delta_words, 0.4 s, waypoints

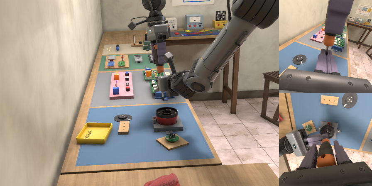R 61 300 1191, 7 97 -22, -29 23 93, 46. L 66 372 1173, -29 23 93, 95 0 30, 5. Base. Camera 544, -1 33 94, 100 4 0

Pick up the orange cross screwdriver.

R away 1 tipaway 0 close 26 L right 0 tipaway 0 close 5 B500501500
